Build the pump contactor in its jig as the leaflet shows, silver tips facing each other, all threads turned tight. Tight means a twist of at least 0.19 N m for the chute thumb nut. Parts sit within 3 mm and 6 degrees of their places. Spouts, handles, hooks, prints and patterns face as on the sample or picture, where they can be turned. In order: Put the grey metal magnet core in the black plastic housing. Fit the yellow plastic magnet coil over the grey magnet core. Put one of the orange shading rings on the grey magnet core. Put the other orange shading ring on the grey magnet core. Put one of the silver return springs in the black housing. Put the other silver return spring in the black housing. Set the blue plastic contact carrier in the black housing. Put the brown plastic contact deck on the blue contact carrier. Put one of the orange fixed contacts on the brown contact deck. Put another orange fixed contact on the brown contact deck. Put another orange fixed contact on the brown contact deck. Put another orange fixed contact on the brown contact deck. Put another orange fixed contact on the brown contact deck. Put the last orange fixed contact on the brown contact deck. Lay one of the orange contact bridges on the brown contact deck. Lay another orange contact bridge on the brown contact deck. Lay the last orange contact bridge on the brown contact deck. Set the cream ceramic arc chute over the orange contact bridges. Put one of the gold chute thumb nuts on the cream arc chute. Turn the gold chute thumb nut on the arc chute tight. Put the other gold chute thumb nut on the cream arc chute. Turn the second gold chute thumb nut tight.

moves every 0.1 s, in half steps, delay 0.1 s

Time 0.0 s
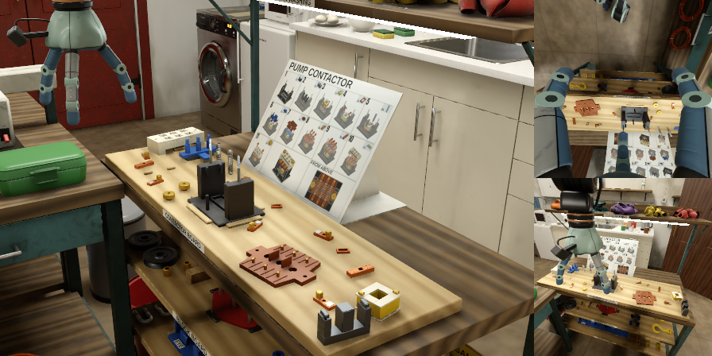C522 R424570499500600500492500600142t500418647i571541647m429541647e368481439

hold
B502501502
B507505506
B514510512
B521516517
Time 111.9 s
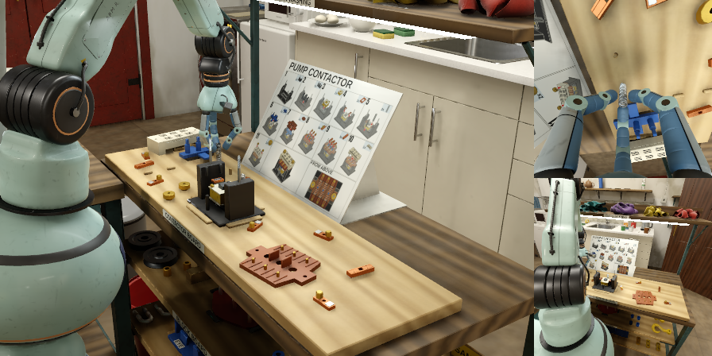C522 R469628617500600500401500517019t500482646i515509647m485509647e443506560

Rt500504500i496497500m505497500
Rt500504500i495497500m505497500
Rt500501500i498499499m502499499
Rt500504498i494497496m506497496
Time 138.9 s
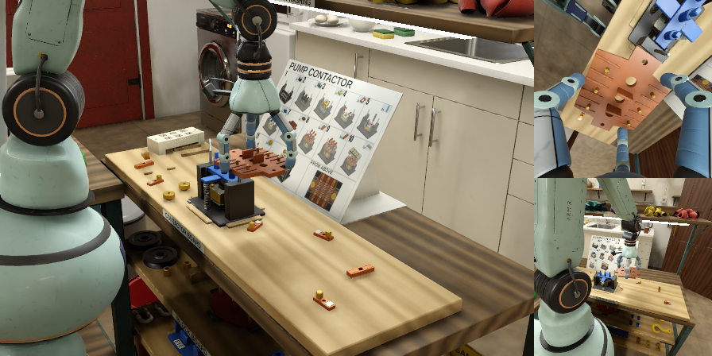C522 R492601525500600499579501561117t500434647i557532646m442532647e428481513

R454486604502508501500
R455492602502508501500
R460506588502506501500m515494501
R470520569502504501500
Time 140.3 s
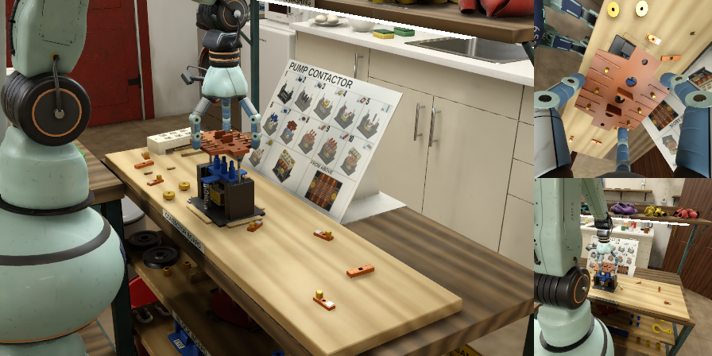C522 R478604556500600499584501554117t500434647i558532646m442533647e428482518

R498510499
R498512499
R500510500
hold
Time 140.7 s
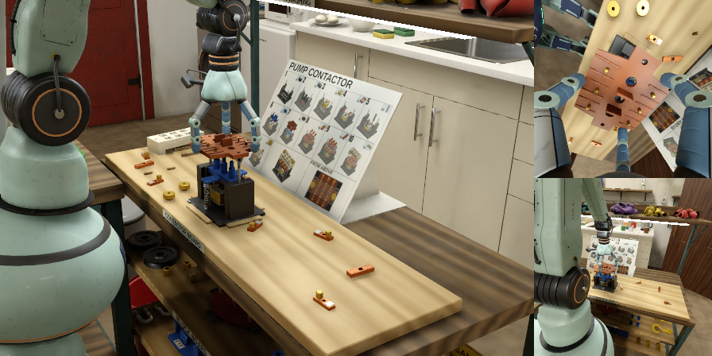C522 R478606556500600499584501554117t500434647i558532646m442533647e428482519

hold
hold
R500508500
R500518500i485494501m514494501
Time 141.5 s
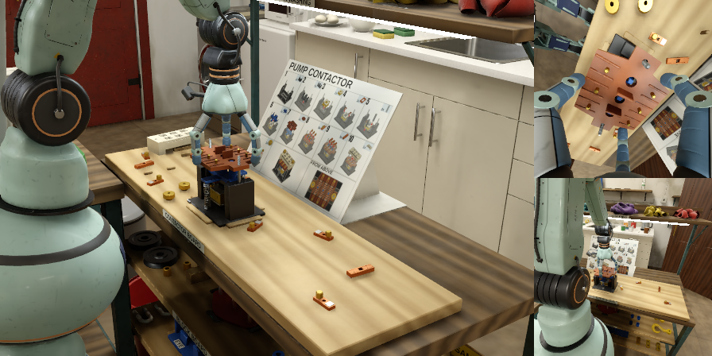C522 R478613556500600499584501554117t500434647i557532646m442533647e433484522

R500524500
R500524500
R500520500
R500512500
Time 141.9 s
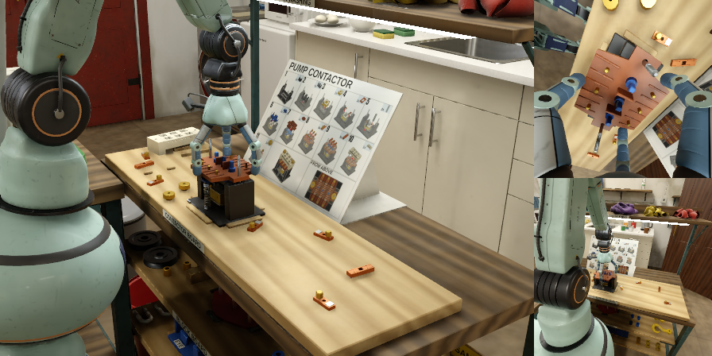C522 R478618556500600499584501554117t500434647i557532646m442533647e437486525

hold
hold
R500502500
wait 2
Rt500504501i492497501m507497501
Rt500499500i500500501m500500501
Rt500498500i502501500m498501500
Rt500496500i503502500m497502500
hold
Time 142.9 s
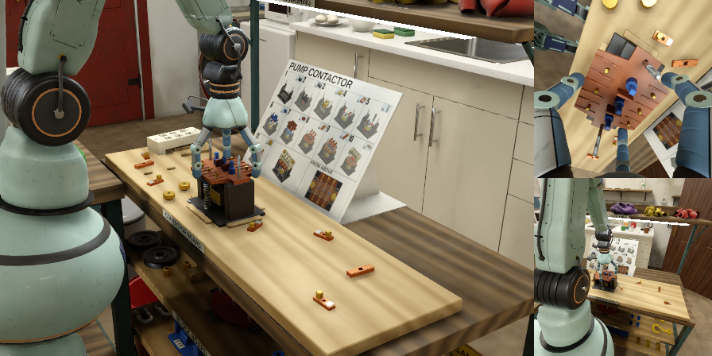C522 R478619556500600499584501554120t500432647i559533647m440534647e438486526

Ri502501500
Ri501501500
hold
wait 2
R500490500
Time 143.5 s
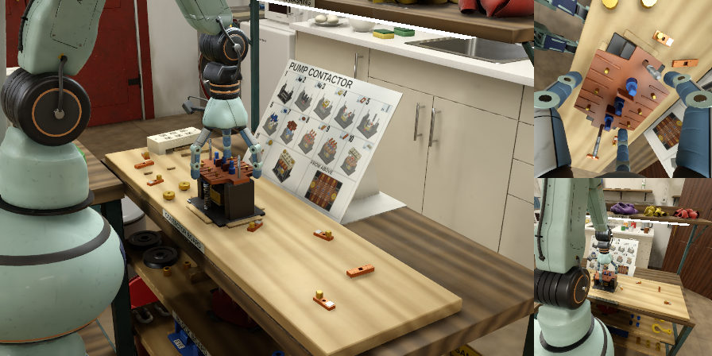C522 R478619556500600499584501554126t500429647i561535647m438535647e438486526

R500480500
R500478500
R500480500
R500486500
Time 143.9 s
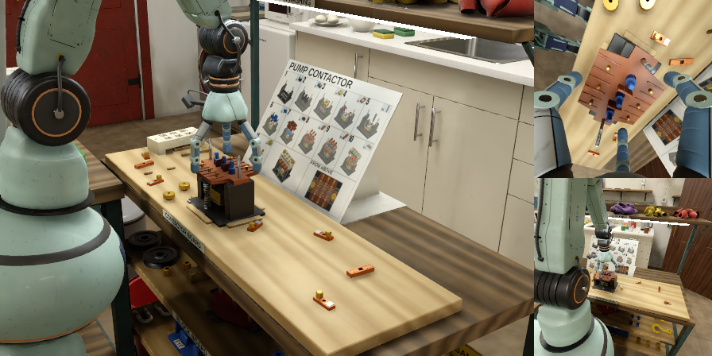C522 R478615556500600500584500554126t500429647i561535647m438535647e435485524

hold
hold
hold
R500490500t500512500i489494500m510495500
R499476502500498500500
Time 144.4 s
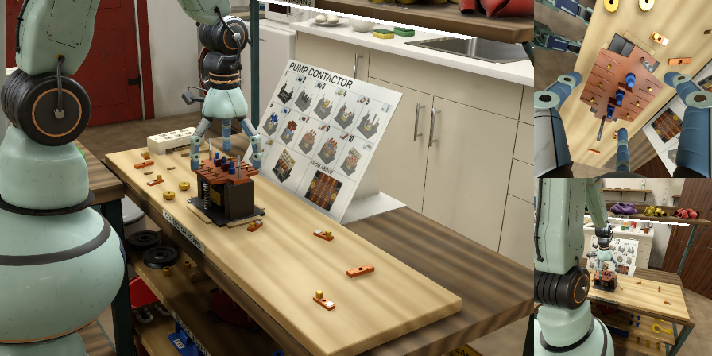C522 R478614556500600499584501554126t500429647i561535647m438535647e434484523

R494458506500494500500t500510499i490494500m510495500
R486446510500488500500t500505499i490494500m510494500
R471446522500476500500t500503500i489494500m510494500
R458460535500464500500t500504500i490494500m510494500
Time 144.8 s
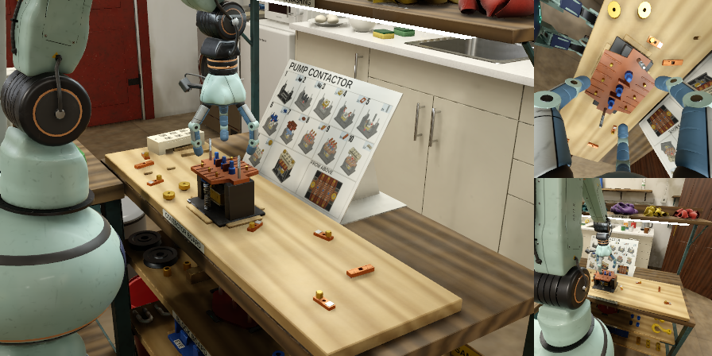C522 R476606557500600499582500558099t500442647i549528647m450529647e428482519

R449482546500454500500t500507500i490494500m510494500
R444500550501450503500t500509500i490494500m510494500
R444508550501450503500t500509500i489494500m511494500
R442508549502450501500t500511500i489494500m511494500
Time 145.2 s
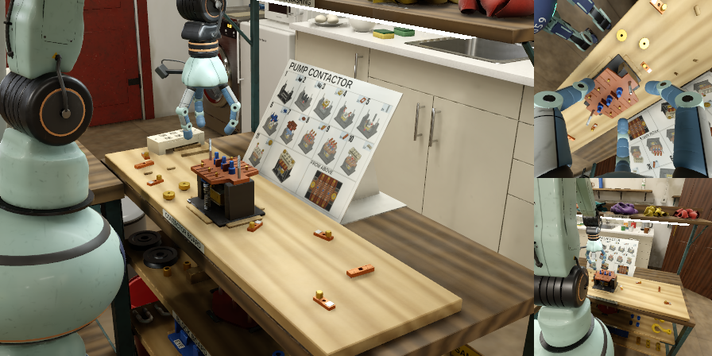C522 R466601566500600499559501581075t500449647i537521647m462522647e423481517

R442508549502450501500t500512500i489494500m511494500
R441510550502448501500t500512500i489494500m511494500
R442510549502448501500t500512500i489494500m511494500
R442508549502450501500t500512500i495497500m510494500
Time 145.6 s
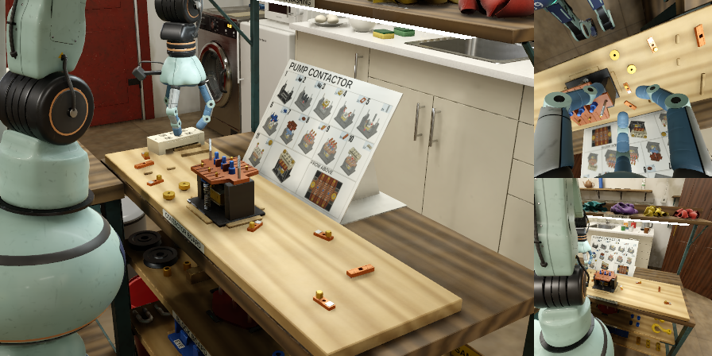C522 R453603577500600500524500597047t500463647i524514647m475515647e423481521

R442510549502450501500t500512500i495497500m505497500
R444518547500450500500t500512500m503498500
R452534541500458500500t500505498i491495496m508495496
R463552531501468503500t500504500i499499500m501499500
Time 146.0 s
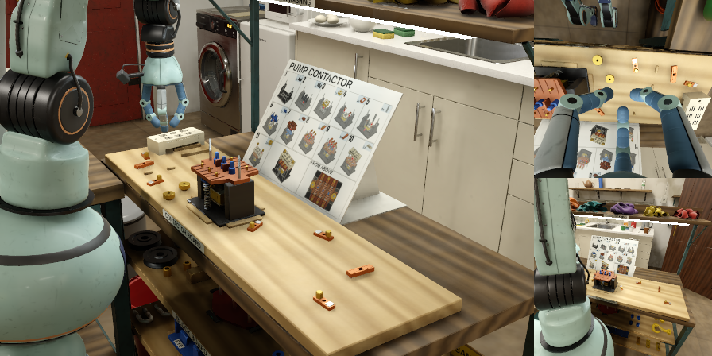C522 R441605587501600500486500599025t500478647i517510647m483510647e423483527

R477566521501480503500t500505498i494496497m506496497
R488570511502490501500t500511496i489494494m511494494
R495572504t500500501i502502501m498502501
R498566499t500497502m494504503
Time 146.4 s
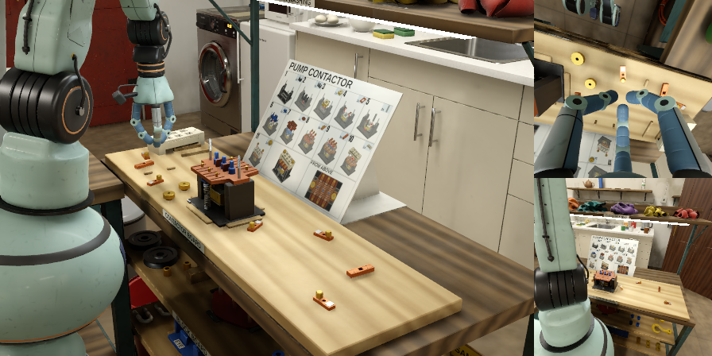C522 R435619592500600500469500595009t500485645i510505644m490505644e426487540

R501550498i508505504
R500532500
R500514500
hold
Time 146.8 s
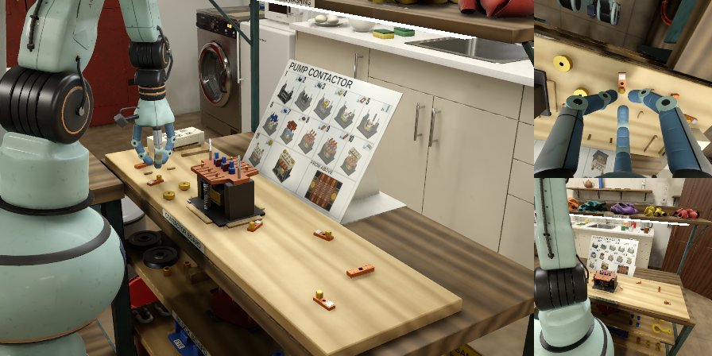C522 R435630592500600500469500595019t500482646i515509646m485509646e428492549

hold
hold
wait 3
R502510501
R503520502
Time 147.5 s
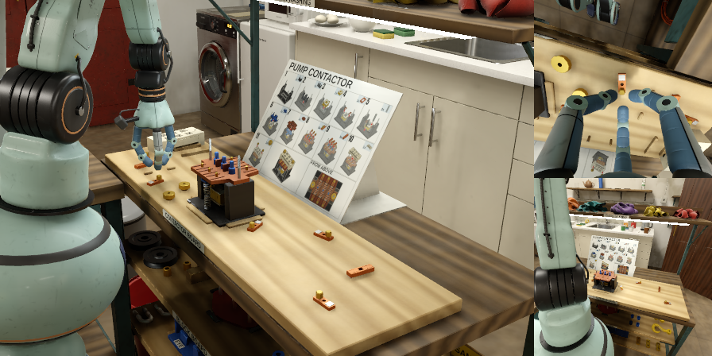C522 R435630592500600500469500595020t500482647i515509646m485509647e429492549

R503528502498500499500
R502530501
R500526500
R501518498
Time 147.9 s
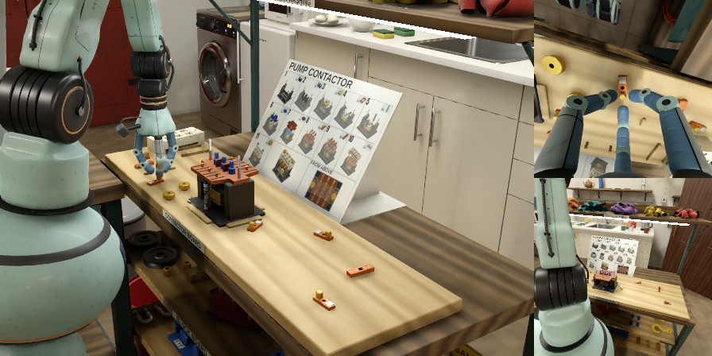C522 R435636592500600499469501595020t500482647i515509646m485509647e430496554

hold
R500502500
hold
hold
Rt500505500i496497500m504497500
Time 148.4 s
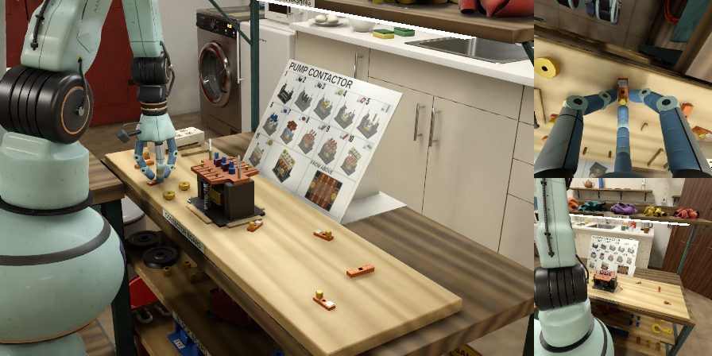C522 R435638592500600500469501595020t500482647i515509646m485509647e431497556

hold
Rt500505500i496497500m505497500
Rt500505500i496497500m505497500
Rt500505500i496498500m505497500
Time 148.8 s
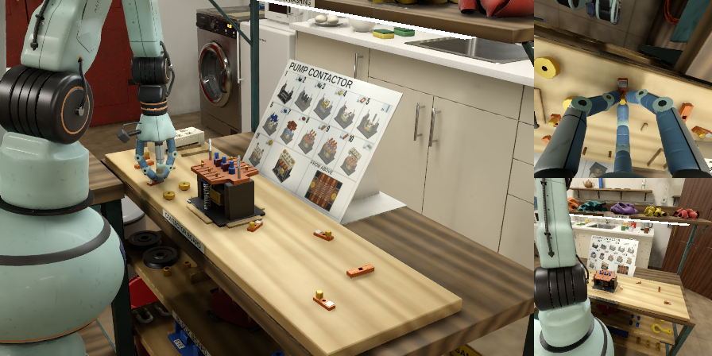C522 R435638592500600500469500595010t500487647i512506647m489506647e431497556

Rt500500499i495498500m501500500
Rt500507496i490495494m510494494
Rt500515491i482489487m519489486
Rt500518490i479488484m523487483
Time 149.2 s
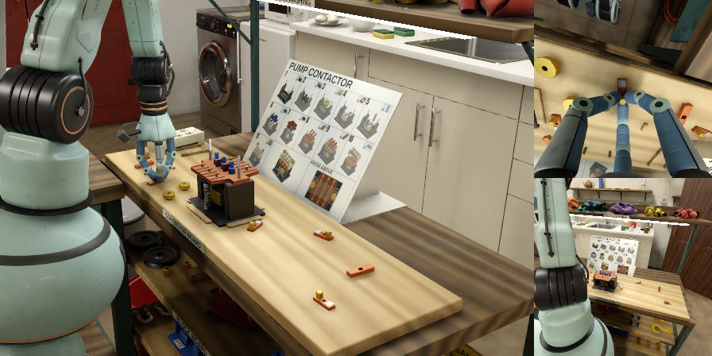C522 R435638592500600500469500595006t500489646i509505647m490505647e431497556

Rt500514493i483490488m518490488
Rt500514492i482489487
Rm518489488
Rt500515492i481488486
R500498500m519488487
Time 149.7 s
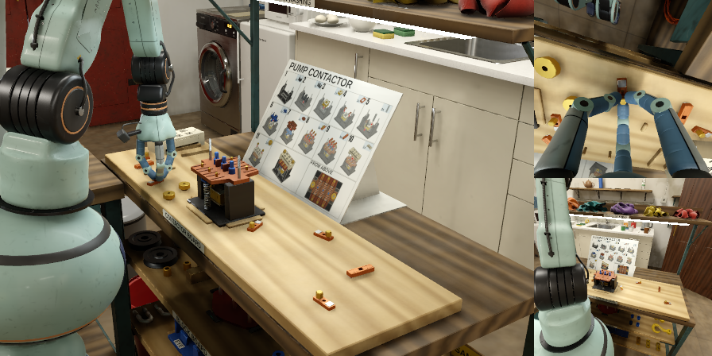C522 R435638592500600499469501595006t500489646i510506647m491505646e431497556

R500490500t500516491i480487485
R500476500m519488486
R504452498i479487484m520488486
R508432495t500517490
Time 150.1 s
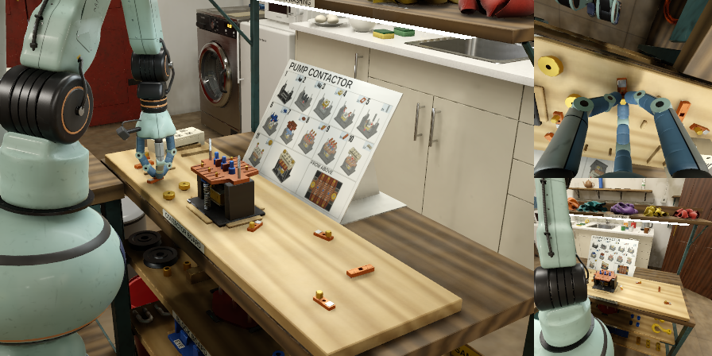C522 R435636592500600500469501595005t500489646i510506647m491505646e430496554

R525418487500504500500i478486483m520487485
R544412476500508500500t500518489i477485481m522487484
R565424466500510500500t500519489i476484480m523486483
R579438458500512500500
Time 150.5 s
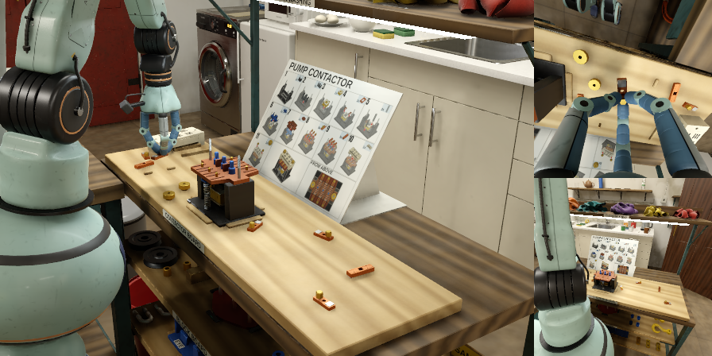C522 R441619590500600500472500596005t500489646i510506647m491505646e427487539

R586450455498514499500
R590452453498516499500
R590454453498516499500
R591458452498514499500
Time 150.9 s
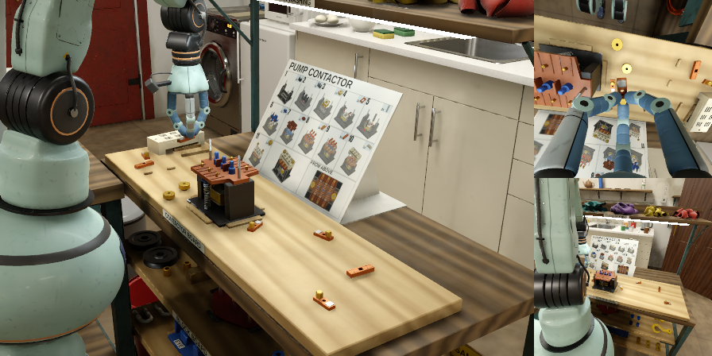C522 R459607580500600500482500598005t500489646i510506647m492505646e428483527

R593476453498514499500
R586500455498514499500
R561534468498510499500
R533560486498506499500
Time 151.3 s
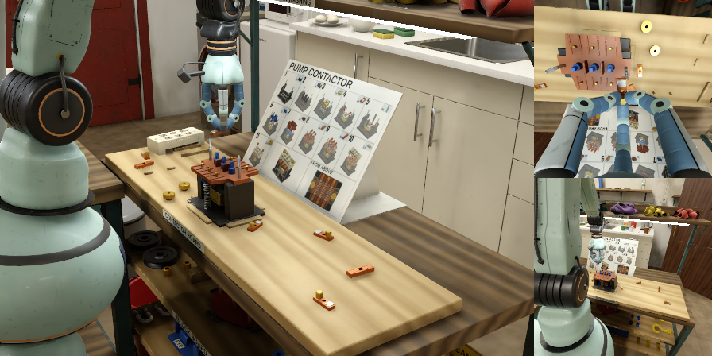C522 R478601570499600500492500600005t500489646i510506647m492505646e431483523

R512556496
R503536499i476483480m522486484
R498516499
hold
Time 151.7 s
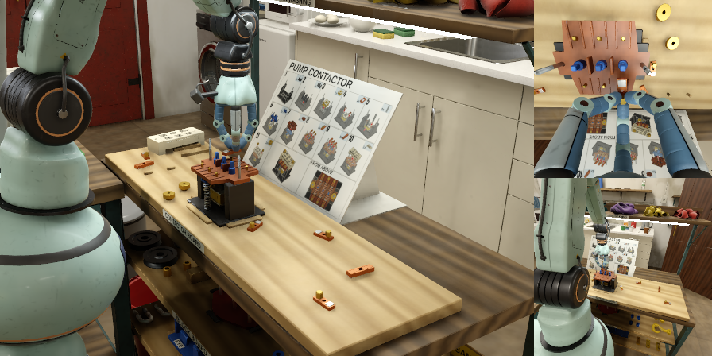C522 R482611568499600499495501600005t500489646i510506647m492505646e438487528

hold
hold
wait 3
R501502498503504502500
R503504499508508505500
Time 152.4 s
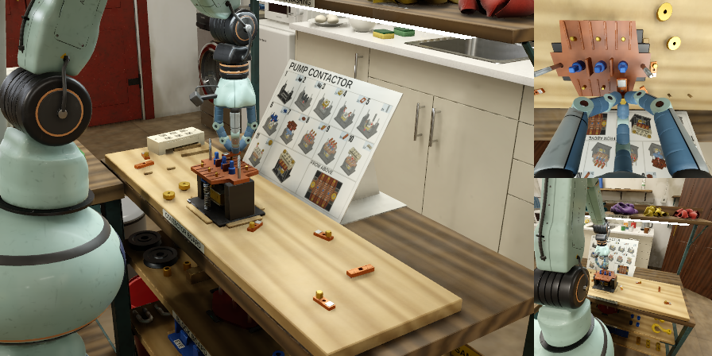C522 R482612568500600499495501600005t500489646i510505647m492505646e438487528

R503506499508508505500
R504506498507506504500i476482479m521486485
R501508498
R500510500
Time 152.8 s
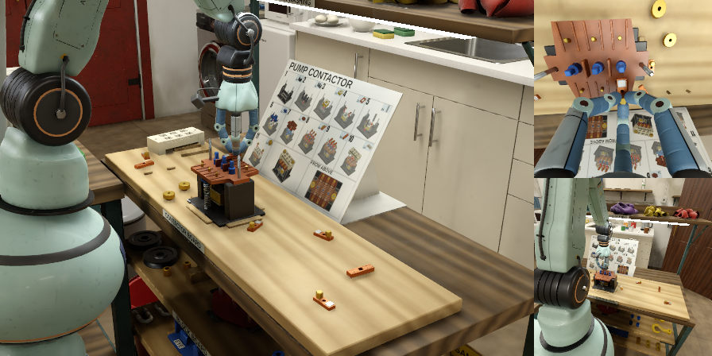C522 R482613568496600505500495600005t500489646i510505647m492505646e439487528

R500512500
R500510500
R500506500
hold
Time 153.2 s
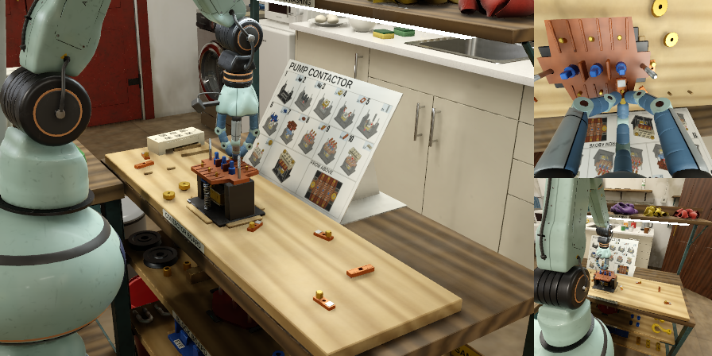C522 R482615568496600505501495600005t500489646i510505647m492505646e440488529

hold
Rt500510495i487490491m511493493
Rt500501500i499500500m501500500
Rt500498500i502501500m498501500
Rt500496500i504502500m497502500
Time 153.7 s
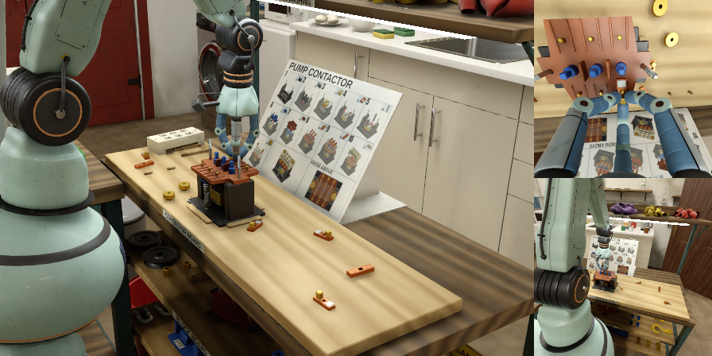C522 R482615568496600505501495600007t500488647i510505647m490506647e441488529

Rt500495500i504502500m497502500
Ri503502500m497501500
Rm497501500
hold
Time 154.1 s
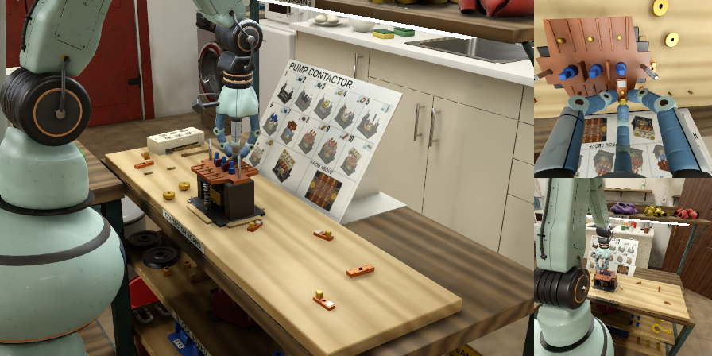C522 R482616568496600505501495600016t500483647i514508647m487508647e441488529

hold
Rm499501500
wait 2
R500490500
R501478498500502500500
R513470487500510500500
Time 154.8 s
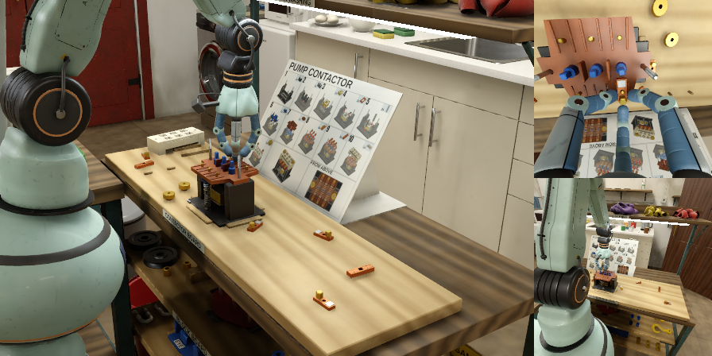C522 R482615568496600505501495600018t500483647i515508647m485509647e440488529

R528470471497522501500
R545488453496536502500
R561508439497548501500
R567524429496554500500
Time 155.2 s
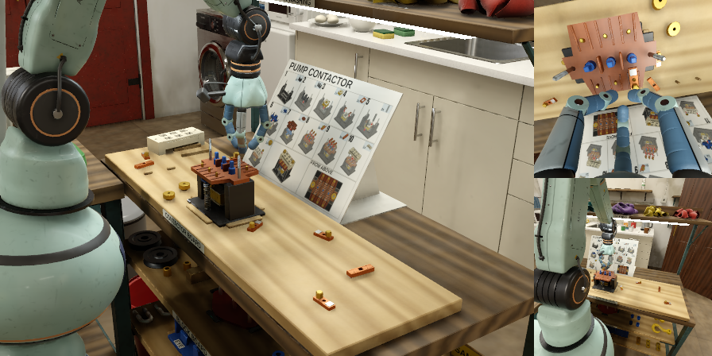C522 R488610562496600505517496598018t500483647i515508647m485509647e439486525

R572528425496558500500
R573528423496558500500
R573530423496558500500
R573530423496558500500
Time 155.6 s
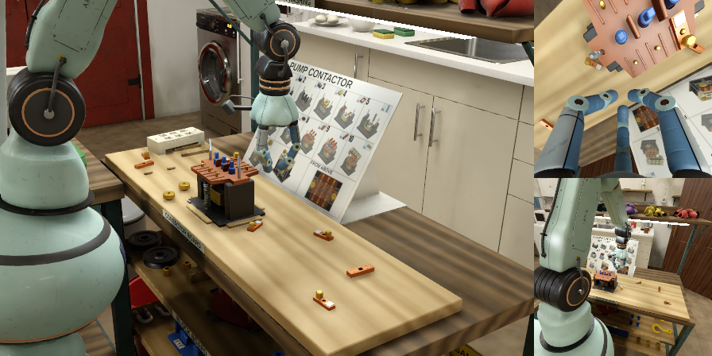C522 R504615546497600504556498583018t500483647i515508647m485509647e449490523

R572530425494558498500
R568530427495556497500
R564530434497550498500
R552530445497542498500
